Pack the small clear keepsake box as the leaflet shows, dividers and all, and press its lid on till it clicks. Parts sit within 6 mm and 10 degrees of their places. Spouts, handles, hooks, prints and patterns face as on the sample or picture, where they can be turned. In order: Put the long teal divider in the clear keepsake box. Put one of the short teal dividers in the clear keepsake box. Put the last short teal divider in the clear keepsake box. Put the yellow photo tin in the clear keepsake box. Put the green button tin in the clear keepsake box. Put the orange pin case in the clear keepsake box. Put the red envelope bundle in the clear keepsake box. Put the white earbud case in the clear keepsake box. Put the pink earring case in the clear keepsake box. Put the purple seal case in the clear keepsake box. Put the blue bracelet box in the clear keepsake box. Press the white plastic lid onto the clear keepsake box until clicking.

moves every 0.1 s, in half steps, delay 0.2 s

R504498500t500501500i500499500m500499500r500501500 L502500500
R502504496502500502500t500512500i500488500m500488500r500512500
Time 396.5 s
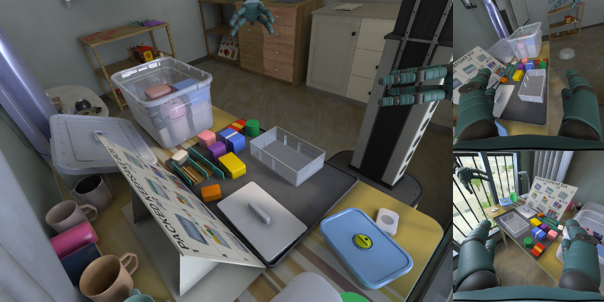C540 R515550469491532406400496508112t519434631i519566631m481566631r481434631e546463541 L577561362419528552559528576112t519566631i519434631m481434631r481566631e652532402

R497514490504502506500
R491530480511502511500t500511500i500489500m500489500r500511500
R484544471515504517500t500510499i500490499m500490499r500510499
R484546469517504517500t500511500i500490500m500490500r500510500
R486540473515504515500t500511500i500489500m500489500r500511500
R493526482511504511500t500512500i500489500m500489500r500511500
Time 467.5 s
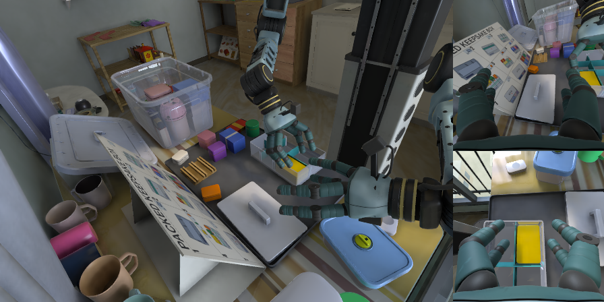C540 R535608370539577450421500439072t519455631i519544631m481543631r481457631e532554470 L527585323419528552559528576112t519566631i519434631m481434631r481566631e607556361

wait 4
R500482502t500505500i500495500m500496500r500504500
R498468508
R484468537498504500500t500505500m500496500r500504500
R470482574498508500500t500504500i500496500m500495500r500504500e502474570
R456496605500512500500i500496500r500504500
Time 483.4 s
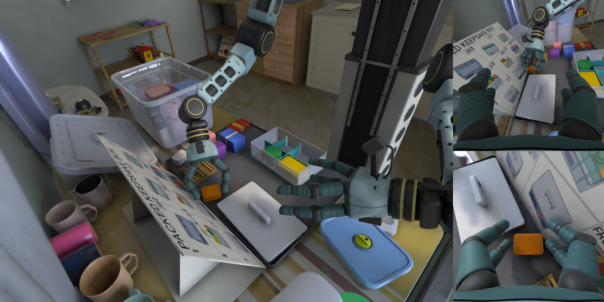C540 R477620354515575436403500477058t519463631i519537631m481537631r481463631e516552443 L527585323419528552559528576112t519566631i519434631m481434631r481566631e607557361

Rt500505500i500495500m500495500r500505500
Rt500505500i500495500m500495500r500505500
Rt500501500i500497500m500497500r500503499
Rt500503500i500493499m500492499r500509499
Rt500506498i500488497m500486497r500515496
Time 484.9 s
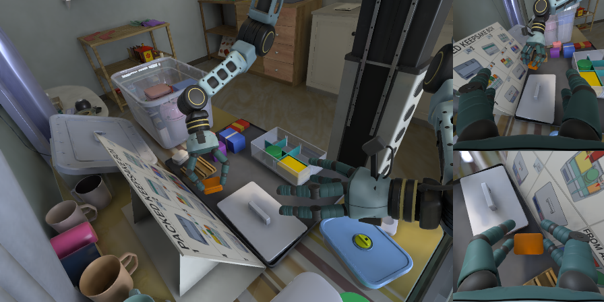C540 R482610360518575437404499472039t519472631i519527631m481531632r481468632e519553453 L527585323419527553559528576112t519566631i519434631m481434631r481566631e607557361

R602470597500468498500m500491498r500510498
R602470597500468498500m500490498
R602470597500468498500r500511498
R600474597500468498500m500489498r500511498
R597480591500470498500m500488497r500512497
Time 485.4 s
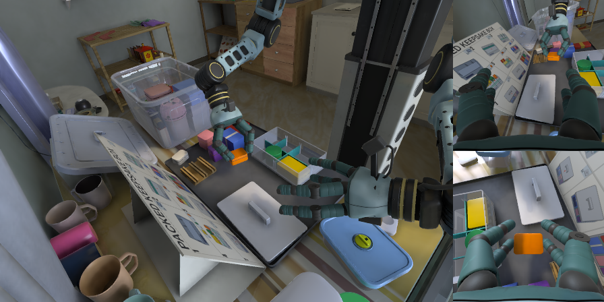C540 R501603377530575441411499454039t519472631i519527631m481531632r481469632e528551475 L527585323419527553559528576112t519566631i519434631m481434631r481566631e607557361

R574500570500476498500r500513497
R549518545500484498500m500487497
R523522521r500514497
Rm500486497
Rr500515497
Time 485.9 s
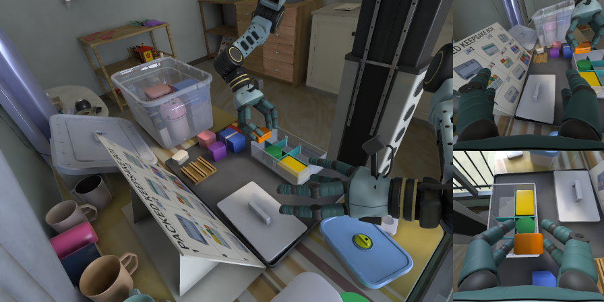C540 R517602393540575447420500439039t519472631i519527631m481531632r481469632e532546487 L527585324419528552559528576112t519566631i519434631m481434631r481566631e606557361

Rm500485496r500515496
R502498502r500516496
R502500502t500497500i500503501m500487497r500514497
R502506502m500487497
R500512502498500502500i500503500r500513497
R500514502
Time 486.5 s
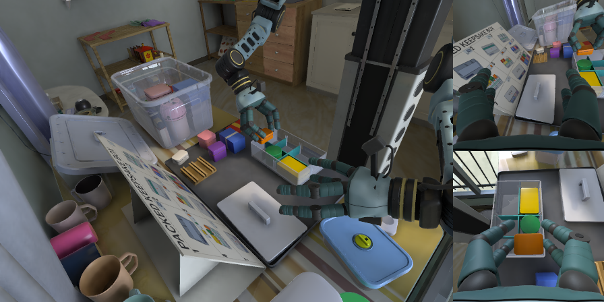C540 R518604393540575448421500439042t519470631i519529631m481531631r481469631e532546487 L527585323419528552559528576112t519566631i519434631m481434631r481566631e606557361

R500516502
R498516502
R494516502
hold
Rr500514496
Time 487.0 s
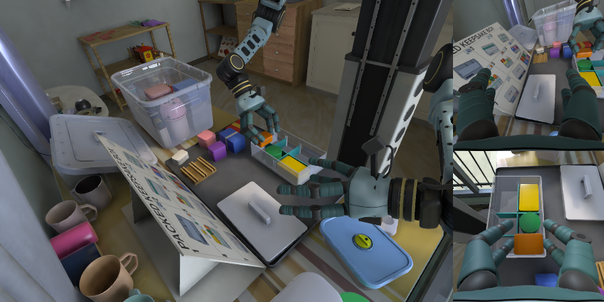C540 R517607394540575447421499439045t519469631i519530631m481531631r481469631e532547487 L527585323419528552559528576112t519566631i519434631m481434631r481566631e606557361

R500500500m500486496
hold
hold
Rt500494500i500506500m500492498r500508498
Rt500486500i500514500m500502500r500498500
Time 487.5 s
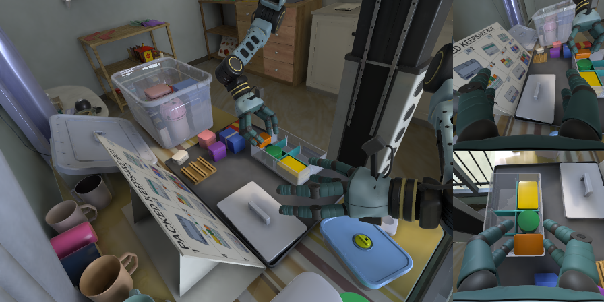C540 R517608394540575447421499439045t519469631i519530631m481531631r481469631e532547486 L527585323419528552559528576112t519566631i519434631m481434631r481566631e606557361

Rm500504500r500495500
Rm500506500r500493500
Rm500508501r500492501
Rm500509501r500491501
Rm500508500r500493500
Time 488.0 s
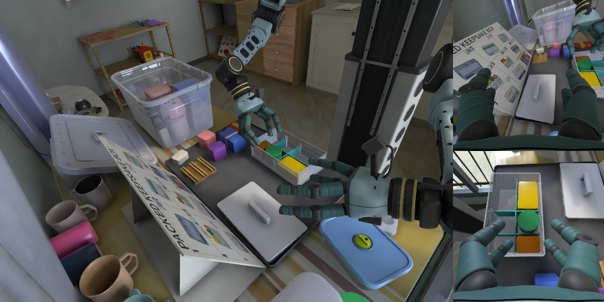C540 R517608394540575447421499439072t519456631i519544631m481538631r481462631e532547486 L527585323419528552559528576112t519566631i519434631m481434631r481566631e606557361

Rr500495500
hold
hold
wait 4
R502482502t500505500i500495500m500494500r500505500
R500466504500502500500
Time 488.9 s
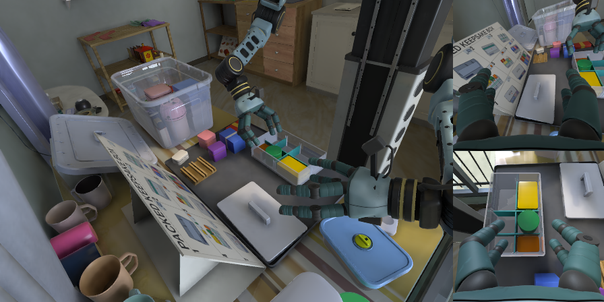C540 R517608394540575447421499439072t519456631i519544631m481544631r481456631e532547486 L527585323419528552559528576112t519566631i519434631m481434631r481566631e606557361

R495468516500516500500i500495500
R488486531500530500500t500501500r500502500
R482502543500540500500t500505500i500492500m500492500r500508500e552478539
R479508547500546500500t500503500i500496500m500496500r500504500
R479510547502548500500t500507499i500490499m500490499r500510499
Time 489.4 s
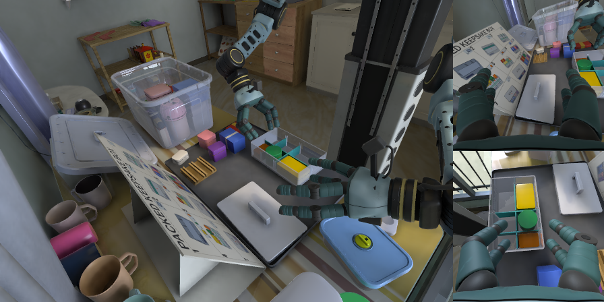C540 R514604399531575441412499453058t519462631i519537631m481536631r481463631e536544492 L527585324419528552559528576112t519566631i519434631m481434631r481566631e607557361

R477512547502548500500t500499500i500502500m500503500r500498500
R479510547502548500500
R479512547500548500500
R479510547500548500500i500503500
R478510545500546502500
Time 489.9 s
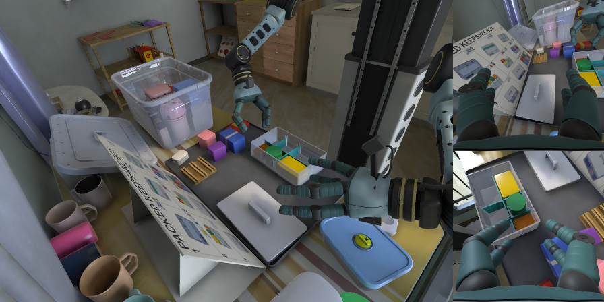C540 R509606407511575435401500483057t519463631i519536631m481537631r481463631e550539498 L527585323419528552559528576112t519566631i519434631m481434631r481566631e606557361

R478510545502546502500
R478512545502548500500
R479512547502548500500
R479512547502548500500
R478510545502548500500
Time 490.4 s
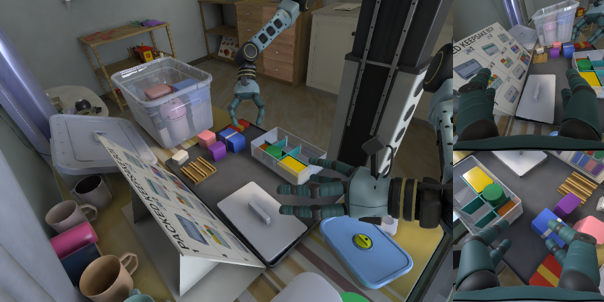C540 R503609417488576436402500518059t519462631i519538631m481538631r481462631e563535497 L527585324419528552559528576112t519566631i519434631m481434631r481566631e606557361

R478510545502548500500
R478510545502548500500
R476512545502548502500
R476512543502546502500
R478510541502544500500
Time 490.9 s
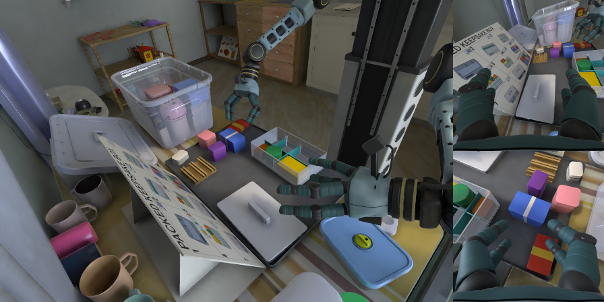C540 R497611428465576446416500554059t519462631i519538631m481538631r481462631e575534491 L527585324419528552559528576112t519566631i519434631m481434631r481566631e606557361

R484508533500538500500
R489506525500528500500
hold
hold
R500500502500502500500
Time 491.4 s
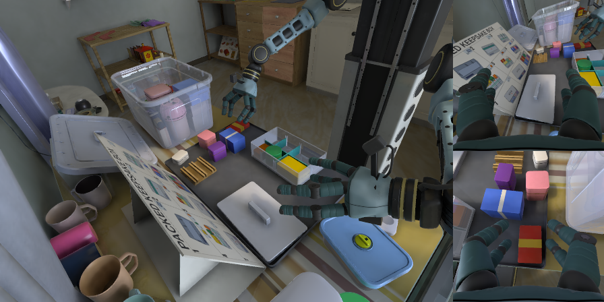C540 R494613434454576455430500571059t519462631i519538631m481538631r481462631e582534482 L527585323419528552559528576112t519566631i519434631m481434631r481566631e606557361

hold
hold
R500510500
R498522500
R498536500502502500500
R498542500
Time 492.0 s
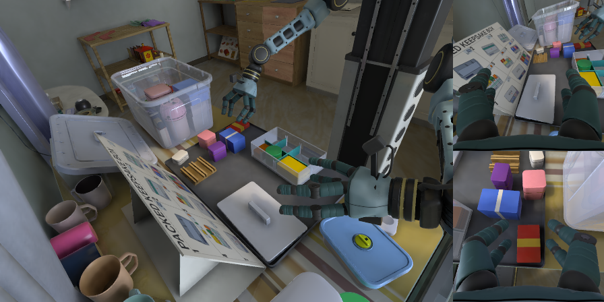C540 R494614435454576455430500572059t519462631i519538631m481538631r481462631e582535482 L527585323419528552559528576112t519566631i519434631m481434631r481566631e606557361

R500538500
R500530500
hold
hold
hold
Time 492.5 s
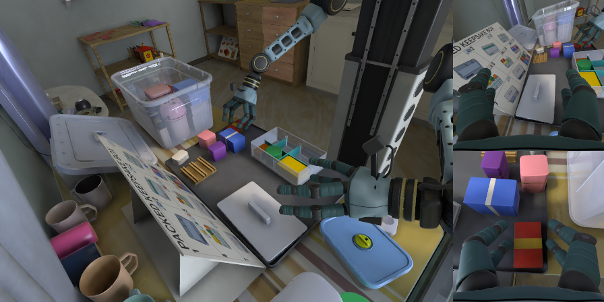C540 R493621435453577456431499572059t519462631i519538631m481539631r481462631e579538481 L527585324419528552559528576112t519566631i519434631m481434631r481566631e606557361

R502504500
Rm500499501
Rt500506500i500494500r500506500
Rt500502500i500497500m500497501r500503500
Rt500505499i500492499m500490499r500508499
Rt500503499i500493499r500507499
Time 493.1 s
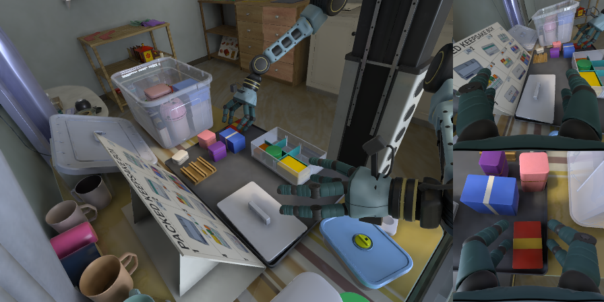C540 R494621435453577457431499572055t519465631i519536631m481539631r481464631e580538480 L527585323419528552559528576112t519566631i519434631m481434631r481566631e606557361

Rm500490499r500506499
R502504500t500506499i500492499m500487499r500508498
Rt500507500i500491499m500485499r500509499
Rt500508499i500491498m500483498r500510498
Rt500507499i500491498m500481498r500512498
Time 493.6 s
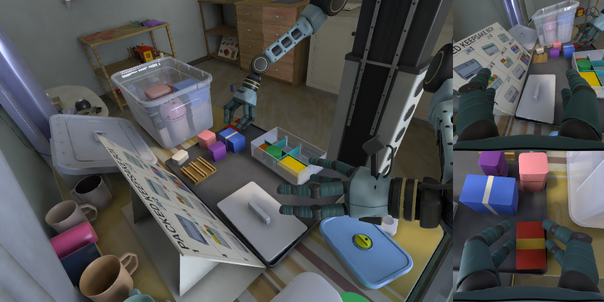C540 R493621435453577457431498572037t519472630i519525630m481535630r481473630e580538481 L527585324419528552559528576112t519566631i519434631m481434631r481566631e606557361

Rt500507499i500491498m500479497r500514497
R504502498
R504488498t500495502i500510503m500492501r500499501
R504470496498498498500i500512503m500490501
R511448485498492498500m500488500
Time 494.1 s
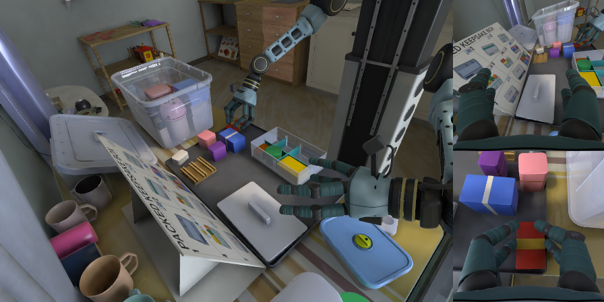C540 R493621435453577457431498572020t519480629i519516628m481535631r481473631e580538480 L527585324419528552559528576112t519566631i519434631m481434631r481566631e606557361

R519430473498482500500m500489499
R532430456498470500500t500499500m500490499r500505500
R539436442498460500500r500507499
R542442434498454500500m500491498r500508499
R544446431498452500500m500491498r500510498
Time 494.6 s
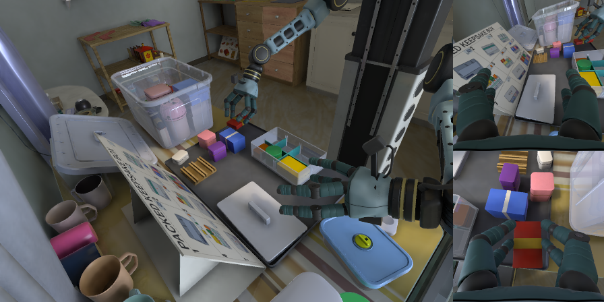C540 R497610430459577451423499564037t519473631i519527631m481529632r481467632e582533484 L527585323419527552559528576112t519566631i519434631m481434631r481566631e606557361

R546446429498452500500r500511498
R546446429498452500500m500491498r500512498
R546444429498452500500m500490497r500513497
R546444429500452500500r500514497e463518512
R546446427500452500500m500489497r500514497e458526506
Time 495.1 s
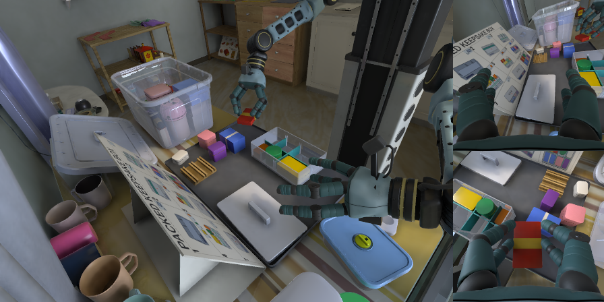C540 R508597413480576439405499531038t519473631i519527631m481529632r481468632e577532491 L527585323419528552559528576112t519566631i519434631m481434631r481566631e606557361

R546446427498452500500r500515497e450532499
R546446427498452500500m500488497r500515497
R546444427498452498500m500487497r500516497
R546444429500452498500
R544444429500450500500m500486497r500517496
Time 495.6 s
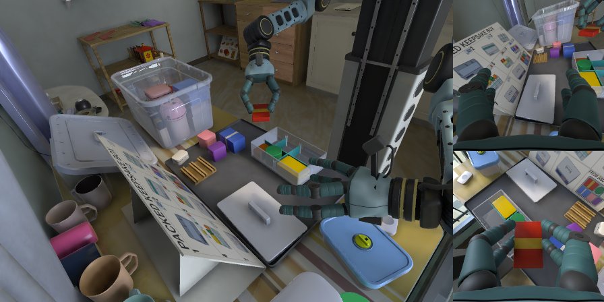C540 R517586399499576435400499500038t519473631i519527631m481530631r481469631e567539490 L527585323419528552559528576112t519566631i519434631m481434631r481566631e606557361

R544446429498450500500m500485496r500517496
R546446427498450500500r500518496
R546446427498452500500m500484496
R546450427500452500500m500483496r500519495
R542472432500454500500
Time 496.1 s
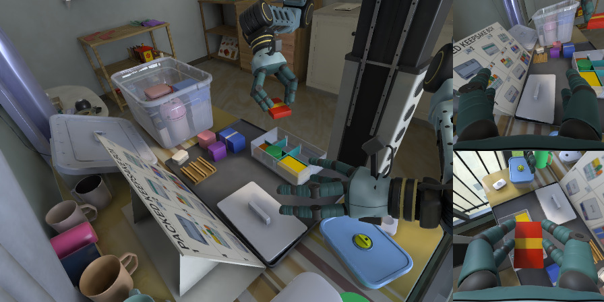C540 R527575384522576439406499465038t519473631i519527631m481530631r481470631e551550480 L527585323419528552559528576112t519566631i519434631m481434631r481566631e606557361

R539502438500460500500m500482496r500520495
R528546458498472498500
R517580477498484498500m500481496r500521495e503502490
R508604494m500480495
R502612500
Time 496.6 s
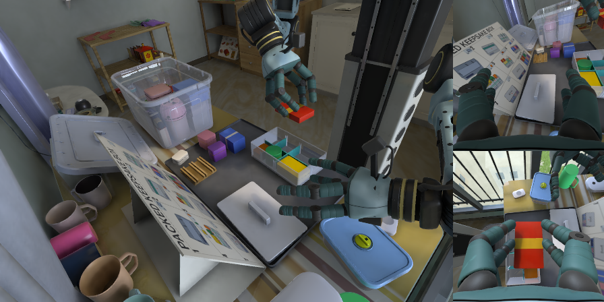C540 R535574371538576448420499440038t519473631i519527631m481530631r481470631e541555468 L527585323419528552559528576112t519566631i519434631m481434631r481566631e607557361

R500614502m500479495r500522494
R500610502m500478495
R500594502r500523494
R500572502m500477494
R500542502m500476494
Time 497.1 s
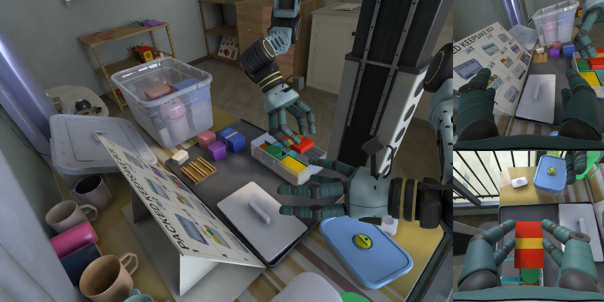C540 R536598370540576448421499439038t519473631i519527631m481531631r481470631e544555469 L527585323419528552559528576112t519566631i519434631m481434631r481566631e606557361

Rr500524493
Rm500475493
hold
Rm500474493r500525493
R502500502t500493500i500507501m500480495r500519495
R502504500502500502500t500492500i500507500m500481495r500517495
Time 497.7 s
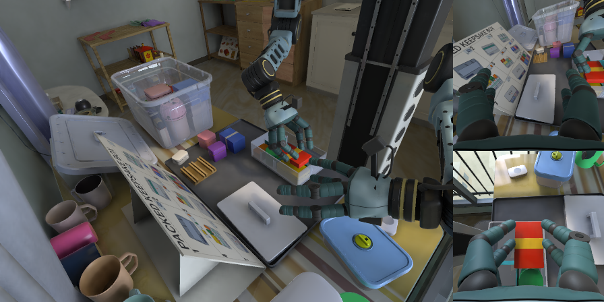C540 R536605370539576448421499439038t519473631i519527631m481531631r481470631e544555469 L527585323419528552559528576112t519566631i519434631m481434631r481566631e606557361

R500510500504500504500m500482495
R500514500t500497500m500483495r500516496
R500516500m500484495r500515496
R502512498i500501500r500515496
R500506496m500485496r500514496
